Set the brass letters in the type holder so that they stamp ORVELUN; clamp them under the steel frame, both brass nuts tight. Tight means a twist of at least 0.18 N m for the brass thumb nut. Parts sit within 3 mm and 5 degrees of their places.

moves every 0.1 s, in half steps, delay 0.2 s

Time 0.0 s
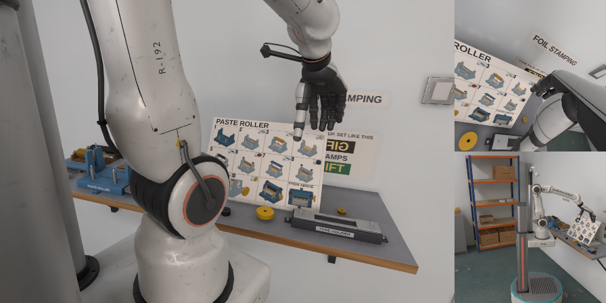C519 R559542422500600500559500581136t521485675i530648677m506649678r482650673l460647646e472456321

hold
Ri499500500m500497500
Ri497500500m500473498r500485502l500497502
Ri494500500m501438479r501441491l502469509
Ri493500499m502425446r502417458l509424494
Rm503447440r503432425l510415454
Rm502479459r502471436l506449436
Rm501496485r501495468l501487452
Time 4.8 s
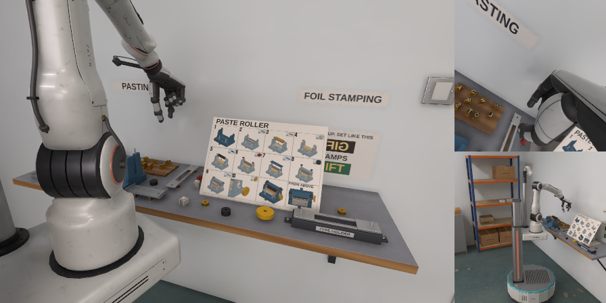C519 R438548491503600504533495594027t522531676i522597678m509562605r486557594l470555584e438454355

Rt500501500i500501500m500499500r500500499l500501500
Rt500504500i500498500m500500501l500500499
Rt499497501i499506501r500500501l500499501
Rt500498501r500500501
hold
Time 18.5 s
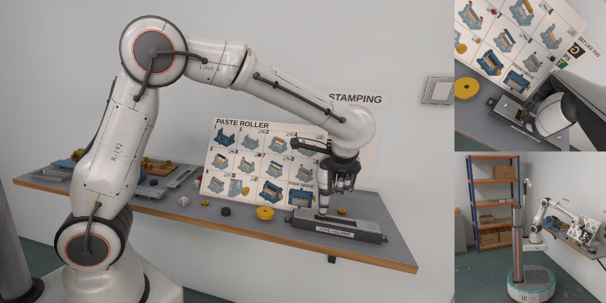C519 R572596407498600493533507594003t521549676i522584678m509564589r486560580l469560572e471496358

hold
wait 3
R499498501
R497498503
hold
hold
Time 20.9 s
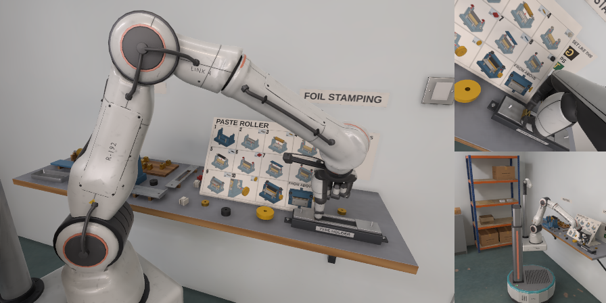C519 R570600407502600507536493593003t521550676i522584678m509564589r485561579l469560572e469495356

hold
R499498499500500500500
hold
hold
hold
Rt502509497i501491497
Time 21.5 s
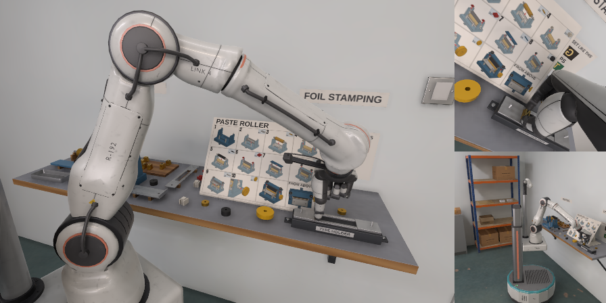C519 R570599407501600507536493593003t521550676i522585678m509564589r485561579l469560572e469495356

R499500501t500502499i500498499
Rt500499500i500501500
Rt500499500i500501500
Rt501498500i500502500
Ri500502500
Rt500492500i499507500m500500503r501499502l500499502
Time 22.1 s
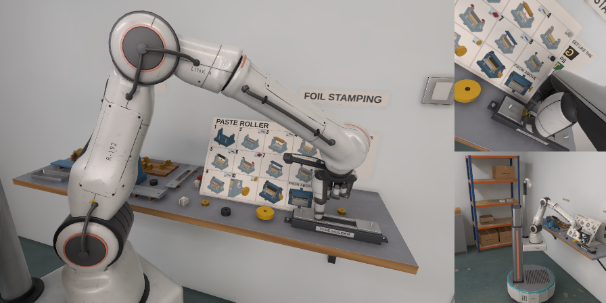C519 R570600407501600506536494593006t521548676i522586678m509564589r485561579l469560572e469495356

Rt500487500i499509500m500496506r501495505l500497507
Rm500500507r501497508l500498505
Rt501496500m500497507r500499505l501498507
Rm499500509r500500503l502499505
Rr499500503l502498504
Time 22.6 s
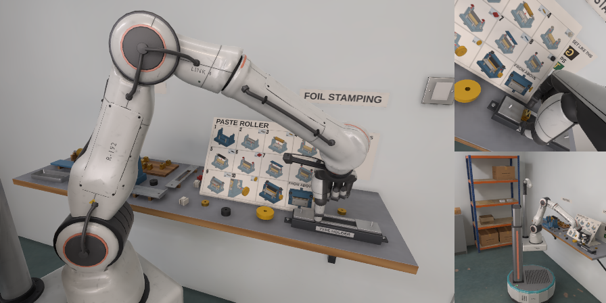C519 R570600407501600506536494593023t521535676i521596678m509562597r486557587l469557579e469495356

R499496499t500501500m500502505l500500502
R497492500r500500503l500500502
R496484501500502500500m500501502r500500503
R491470505500506503500r500500503
R482460513500512503500r500500503
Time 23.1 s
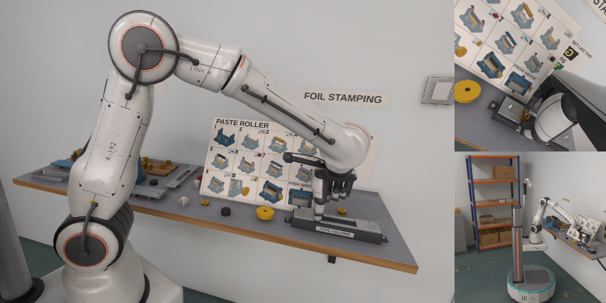C519 R570599407501600507537493593022t522536676i522597678m509562604r486557591l469556584e469495356

R467454524502524506500
R453458531504534507500
R444468539507542507500
R439476543508546509500
R441480542508544509500
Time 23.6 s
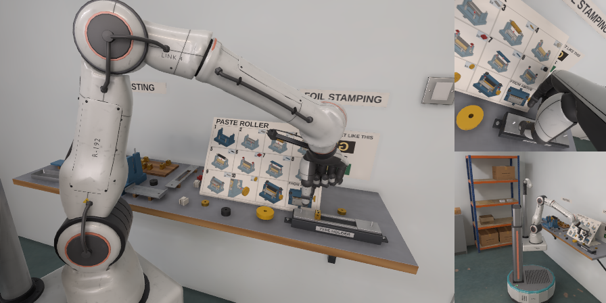C519 R562589413498600509556494583022t522536676i522597678m509562605r486557594l470556584e457491356

R448484538508540506500
R453488534508536506500
R456490531508532506500
R459490529507530505500
R460490527507530505500
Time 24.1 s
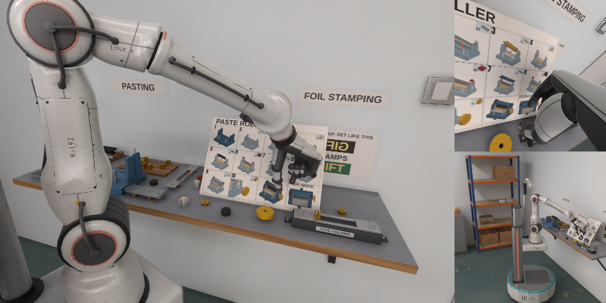C519 R547584424496598517584494555022t522536676i522597678m509562605r486557594l470556584e437489351

R462490526507528505500
R465492523507526505500
R465492523505526503500
R463492525507526502500
R457492527507524502500
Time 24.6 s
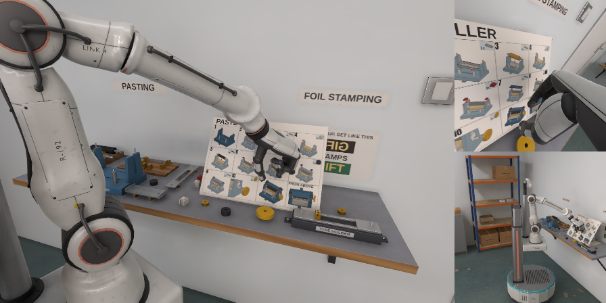C519 R537582432498597524595494530022t522536676i522597678m509562605r486557594l470556584e428490345

R447492531507524502500
R433490536507524502500
R411488544507522502500
R397488549504520502500
R389490553504518502500
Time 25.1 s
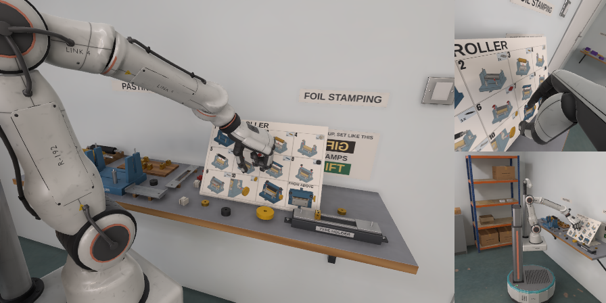C519 R522579440504595531600494507022t522536676i522597678m509562605r486557594l470556584e425491337

R388492554505516503500
R388492552504514504500
R385492551502514506500
R380494558504514504500
R379498562503512503500
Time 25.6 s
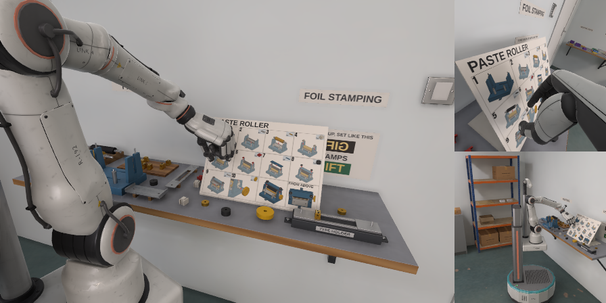C519 R492576454511593534599492489022t522536676i522597678m509562605r486557594l470556584e434492333

R378504571501510504500
R383510580501508504500
R393522587500504506500
R398530593500502506500
R401532596
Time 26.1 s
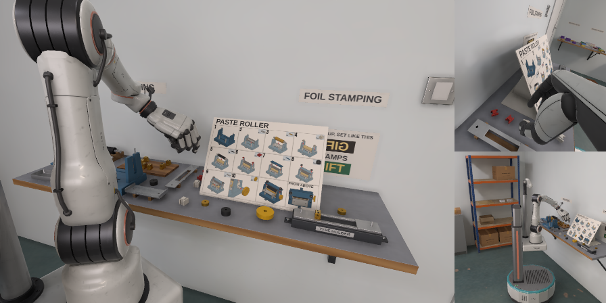C519 R457577476515592535597492477022t522536676i522597678m509562605r486557594l470556584e436490360

R405532595
R405532592
R404534591503500503500
R404532585
R402530579503500503500
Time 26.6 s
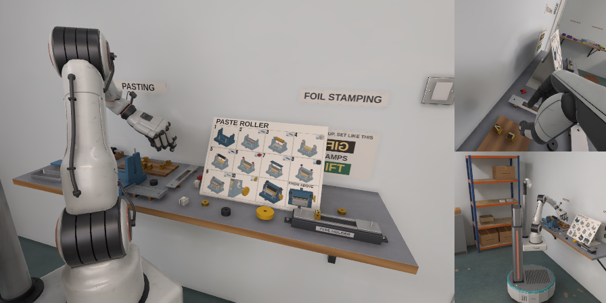C519 R433584499515593535597493476022t522536676i522597678m509562605r486557594l470556584e426496384

R408530571503502503500
R418534562503502503500
R436536549501502504500
R453534537
R472528522
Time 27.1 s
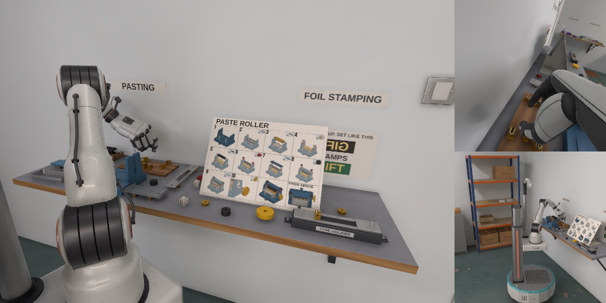C519 R408593518516592535596493473022t522536676i522597678m509562605r486557594l470556584e411514407

R487522509501498501500
R497514503
hold
hold
hold
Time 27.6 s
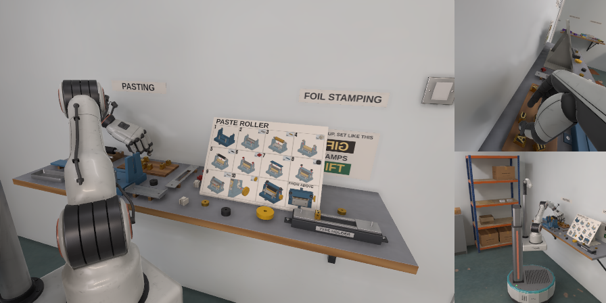C519 R402599522516592536596494473022t522536676i522597678m509562605r486557594l470556584e406523414

hold
hold
R504498496
hold
hold
hold
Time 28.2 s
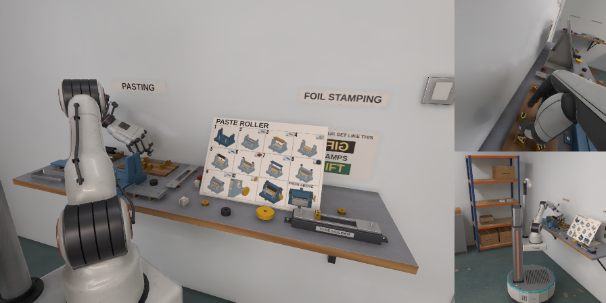C519 R402599522516592536596494473022t522536676i522597678m509562605r486557594l470556584e406523413

R504498502
R508500503
R510504505
R507510505
R505516503
R501520499
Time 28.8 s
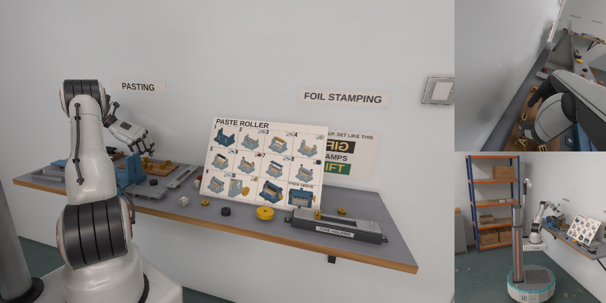C519 R404599523516592536596494473022t522536676i522597678m509562605r486557594l470556584e407523414

R500518497
R500512497
hold
hold
R500498497
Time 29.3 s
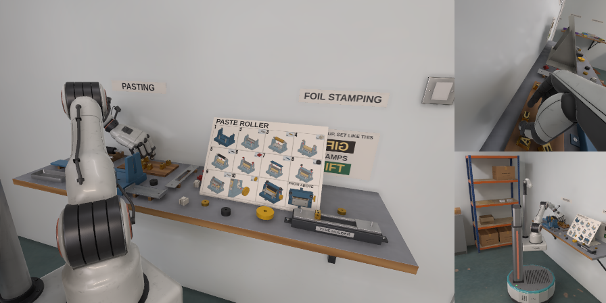C519 R404604524516592536596494473022t522536676i522597678m509562605r486557594l470556584e406524415

hold
Rt500501500i500498500
Rt500507500i500493500
R499498499t500510500i501489500
R497498500t500510500i501489500
R496498501t500509500i501490500
R497498500t500502500i500495500
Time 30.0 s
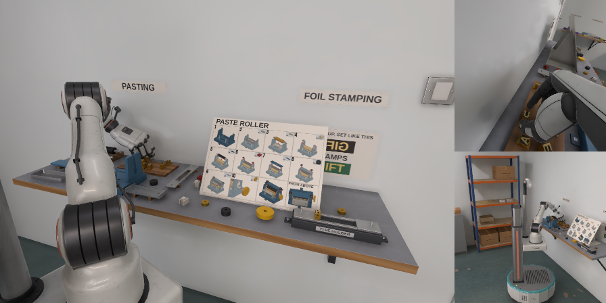C519 R404604524516592536596494473012t522542676i522591678m509562605r486557594l470556584e406524415

Rt500499500i500498499
Rt500505498i501493497m500500497r500501497l501500498
R500498497t501512496i502488496m500499495r500500496l501500496
Rt501514496i502488496m500500495r500500496
Rt501514496i502487496m500500495r500500496l501501496
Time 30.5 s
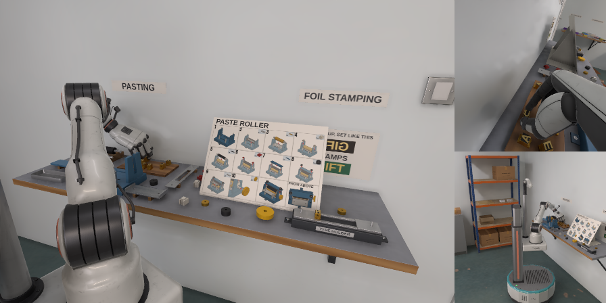C519 R403605524516592536596494473005t522546676i523583678m509562605r486557593l470556584e406525415

Rm500500496r500500496l501501496
Rm500500496r500501496
Rm500500496r500501496l500501497
R500492497m500500496r499501496l500501497
R500484497t502514496m500500496r499501496l500501497
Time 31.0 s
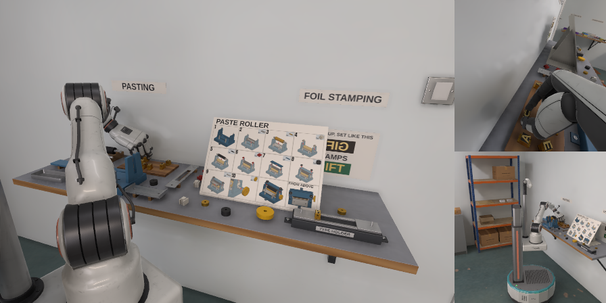C519 R403605524516592536596494473003t521548676i523582678m509562597r486557586l470557577e406525415

R504470496501496501500m500500496r499501497l500501497
R512458492501494501500
R527448482500486500500m500501497r500502498l500501499
R541444474500476500500
R554444465501468501500
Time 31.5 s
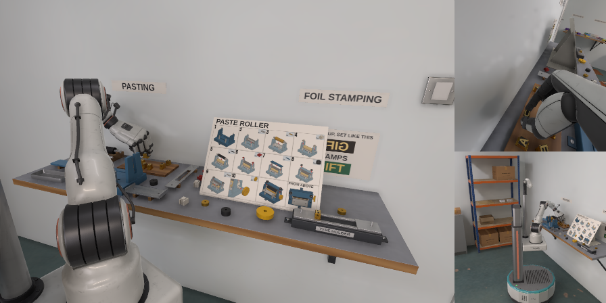C519 R404599524514592537597495475004t521548676i523582678m509563591r486558581l469559573e408521413

R562450461500464503500r499502499
R566456457500460503500
R571460453499458501500
R571462450499458501500
R571462445499456501500
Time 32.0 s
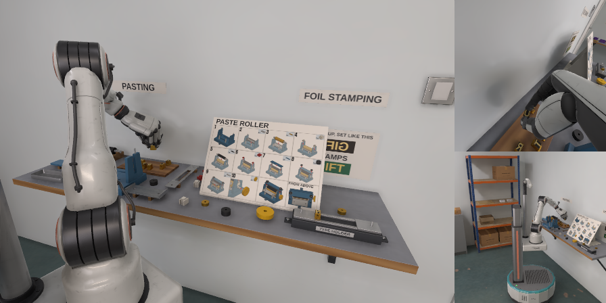C519 R418586515500592539600497506004t521548676i523583678m509564589r485561579l469560572e422500391

R575464436500454503500
R572468433501454501500
R566476433499456501500
R557482438497462500500
R549486443499468501500
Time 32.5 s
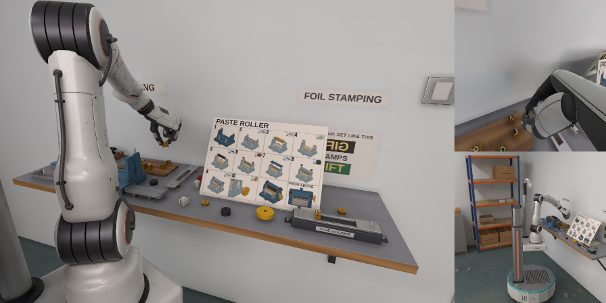C519 R437577500482592535588499548004t521548676i523583678m509564589r485561579l469560572e437490359

R543488446499472501500
R538488453500474500500
R535490455499476499500
R535492455497476500500
R534492457497476500500
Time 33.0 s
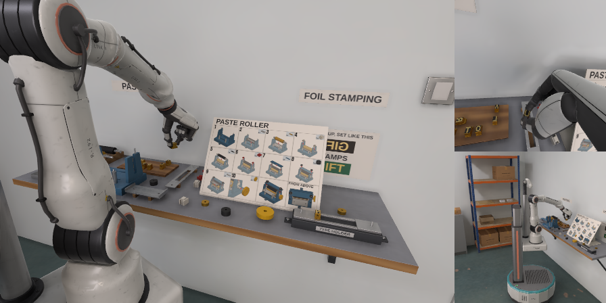C519 R449573485471592527569501572004t521548676i523583678m509564589r485561579l469560572e437490341

R535492455499474501500
R537490454499474501500
R542490451497474500500
R550492448497474500500
R564494443499478501500
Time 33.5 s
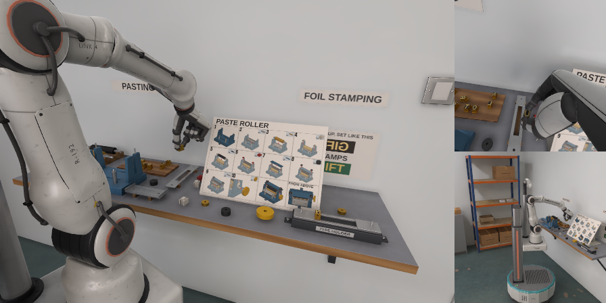C519 R459571472466592518551502586004t521548676i523583678m509564589r485561579l469560572e431491335

R579494441499484501500
R591496437497488500500
R602500434
R610502431
R612502433497498500500
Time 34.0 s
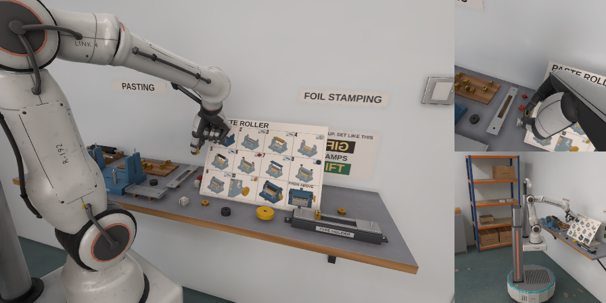C519 R480569455463592512534502594004t521548676i523583678m509564589r485561579l469560572e428490342

R616502432
R617504430
R616506432
R611510436
R610518440
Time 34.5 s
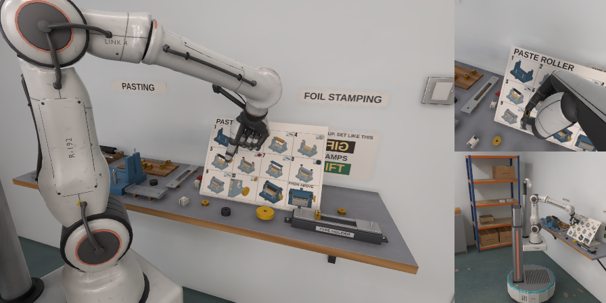C519 R508569439463592512534501594004t521548676i523583678m509564589r485561579l469560572e436489351

R608526444t503514496
R602532449
R601538451
R602544452
R599544455
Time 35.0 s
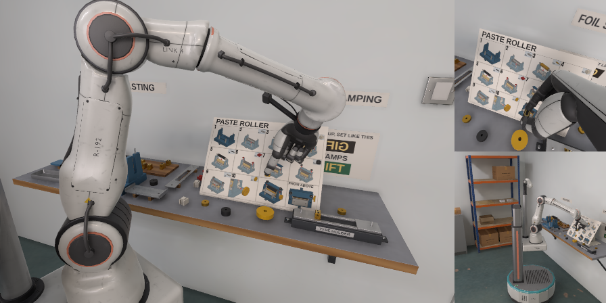C519 R541575422462592512533502594004t522548676i523583678m509564589r485561579l469560572e464493358

R597544456
R595544456
R582544462496500498500
R567544470494500500500
R545540481494500500500
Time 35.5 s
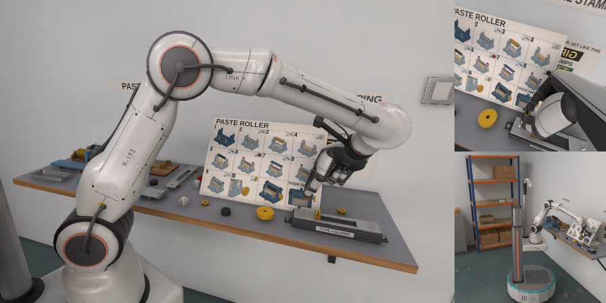C519 R565586411462592511533502594004t522548676i523583678m509564589r485561579l469560572e484502358

R528536489494502500500
R513526494494502500500
R503516497494500500500
R499506501
hold
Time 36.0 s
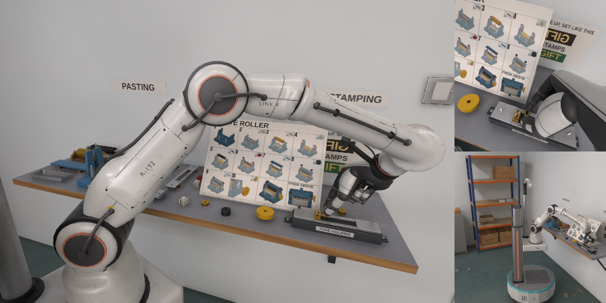C519 R577596406461592508534507594004t522548676i523583678m509564589r485561579l469560572e496511358

hold
hold
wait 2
R496498501
R494498502
hold
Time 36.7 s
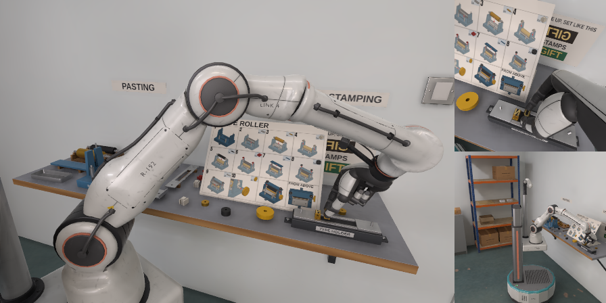C519 R578598406461592506533508594004t522548676i523583678m509564589r485561579l469560572e496511358

R497496500
hold
hold
R496498498499496499500
R492500497497492497500
R490502498
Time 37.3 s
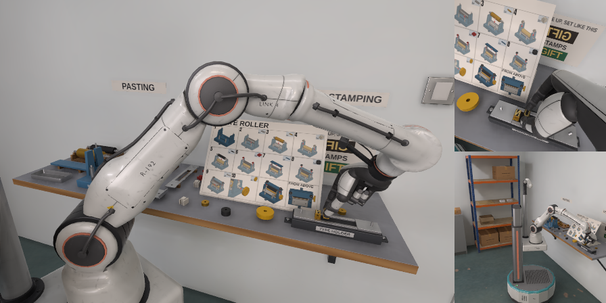C519 R577598406461592506533508594004t522548676i523583678m509564589r485561579l469560572e496511358

R494504500
R497504503
R498502507
R497500505507500496500
R495500497516500494500
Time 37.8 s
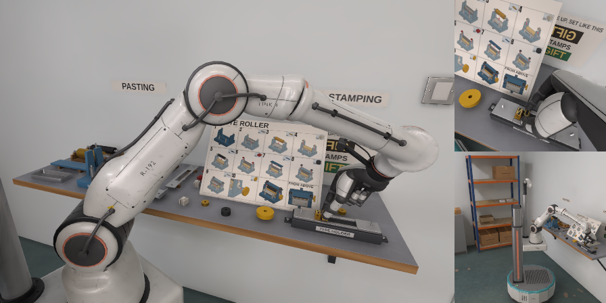C519 R576599407462592504530509595004t522548676i523583678m509564589r485561579l469560572e496511359

R493500493519500494500
R492500494517500495500
R492502497
R495502497504500499500
hold
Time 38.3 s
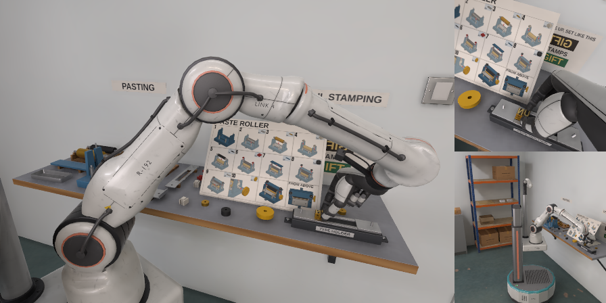C519 R575599406466593516530495595004t523548676i523582678m509564589r485561579l469560572e494510356

hold
R497502500t500512496i501489496
Rt500506499i500495499
Rt500499500i501500500
Ri500501500
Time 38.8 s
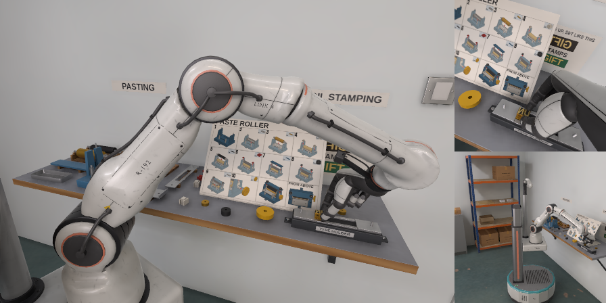C519 R575600406466593516530494595004t523548676i522583678m509564589r485561579l469560572e494509356

Rt500498500i500501500
Rt500497500i500502499
Rt500495500i500503499
Rt499487501i499512500m500499507r500498506l501497504
Rt498486501i498510501m500499506r500498505l500498504
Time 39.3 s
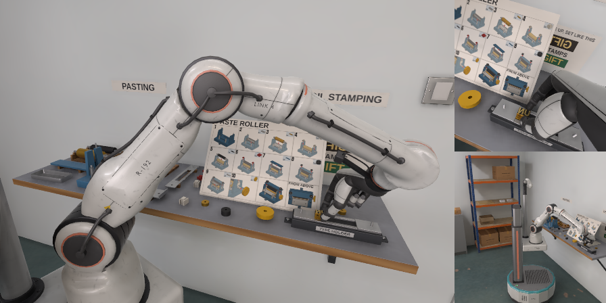C519 R575600406466593516530494595008t523546676i523586677m509564589r485561579l469560572e494509356

Rt498486501m500499511r500497509l501498507
Rt499497500m499500506r500500506l501499504
Rt500503500m499501505r500501505
Rm500500503r500500503l500500502
R499492499t500503500m500499505r500500503l500500502
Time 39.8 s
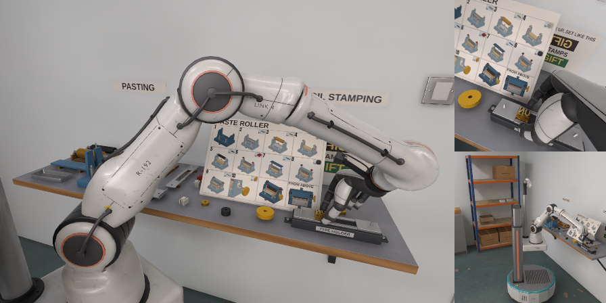C519 R575600406466593516530494595026t521532676i521597678m509562600r486558589l469556580e494509356

R499488499m500500503r500499502l501500502
R494478500m500500502r500499502l501500502
R487466503l501500502
R472456511m500500501
R455452516l501499501
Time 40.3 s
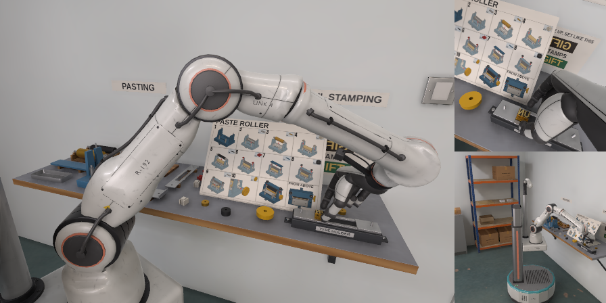C519 R574596406466593516530494595022t522536677i521597678m509561605r486557593l470556583e492508356

R431454524
R410458532
R394464538
R386468540
R381472544
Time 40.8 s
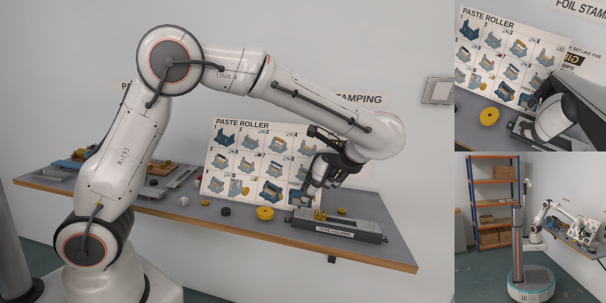C519 R558586412467593516530494595022t522536677i521597678m509561605r486557594l470555584e478499356

R384472544
R382474548
R389480553500498500500
R390484560499498499500
R390486566499500499500
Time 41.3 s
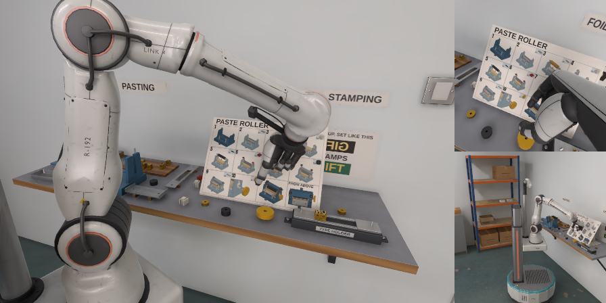C519 R526579425467593516530494595022t522536677i521597678m509561605r486557594l470555584e450490355

R393490566500500497500
R393490569500500497500
R395490569500500497500
R397492570502500496500
R398492569
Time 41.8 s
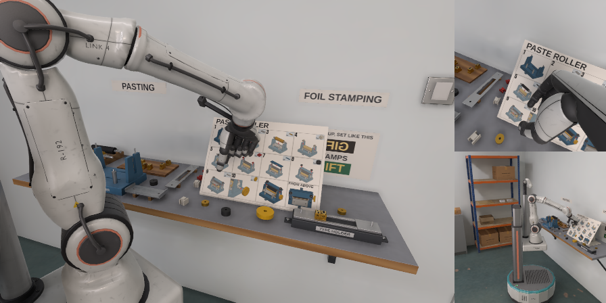C519 R493576445470595513529496595022t522536677i521597678m509561605r486557594l470555584e427490344

R394492573502500496500
R399500576500502494500
R405508579500502494500
R410516583500500492500
R417522584501500489500
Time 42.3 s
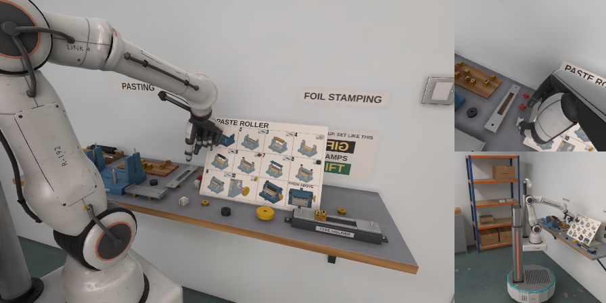C519 R468576462475596512530496595022t522536677i521597678m509561605r486557594l470555584e427492335

R423528588499500487500
R425532588499502487500
R424536589499502487500
R427538586498500486500
R437540577498500486500
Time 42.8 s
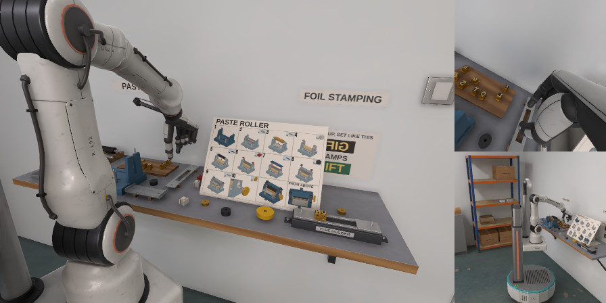C519 R446584484487599508530496595022t522536677i521597678m509561605r486557594l470555584e437489346

R445542568498500486500
R457540551499500487500
R471534534499502490500
R485526519
R497518508503500497500
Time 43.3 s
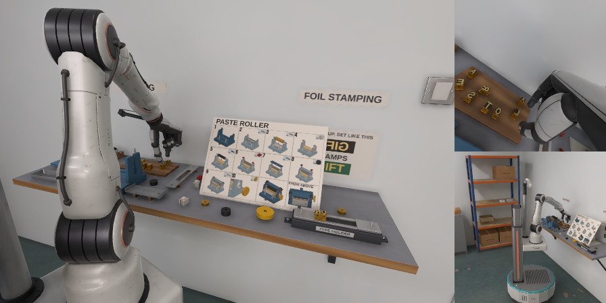C519 R431596502500600504529496595022t522536677i521597678m509561605r486557594l470555584e436492372

R501510501
hold
hold
hold
hold
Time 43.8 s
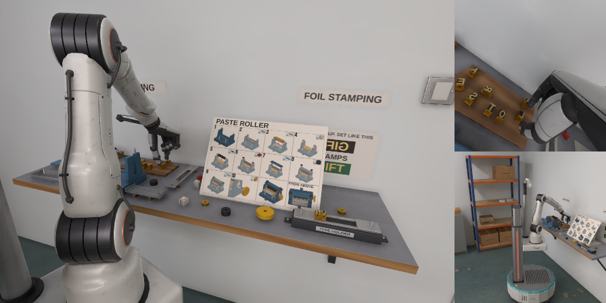C519 R430598503502600505529495595022t522536677i521597678m509561605r486557594l470555584e436492374

R503500497
R504500496
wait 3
R497498497
R493500495
R490504495
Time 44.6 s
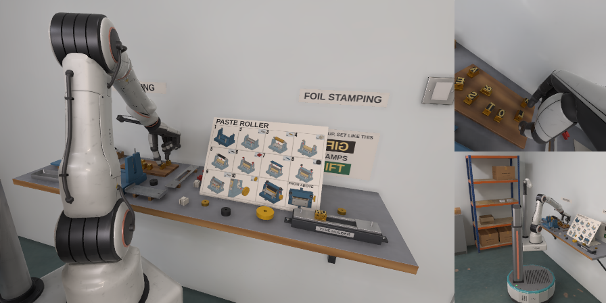C519 R431599503502600505529495595022t522536677i521597678m509561605r486557594l470555584e436492373

R492510497
R496518498
R499522499
R501516499
R501510499
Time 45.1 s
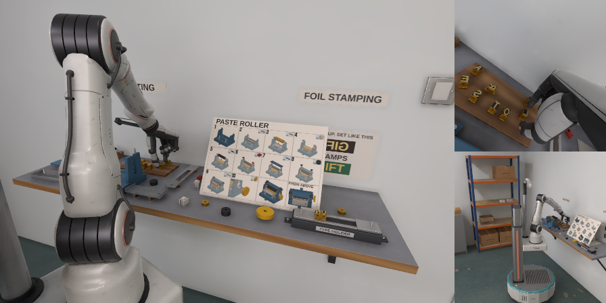C519 R429602503502600505529495595022t522536677i521597678m509561605r486557594l470555584e435492374

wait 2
R500498497
hold
Rt500502500i500496500
R501498499t500508500i501490500
R503498500t499511500i501486500
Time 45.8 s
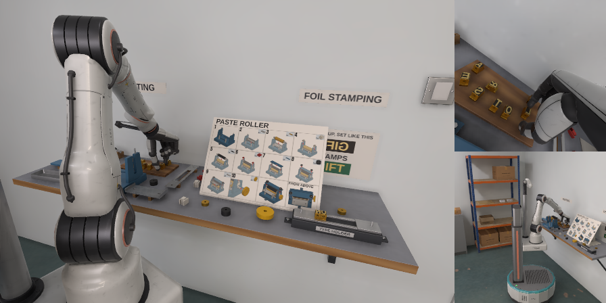C519 R429604503502600505529495595022t522536677i521597678m509561605r486557594l470555584e435493376

R503498503t500511500i501491500
R503498503t500500499i500497499
R503498503t501504499i501493498m500500499r500500499l500500499
Rt501509497i502487496m500500496r500500496l500501497
Rt501515496i502485495m500499495l501501496
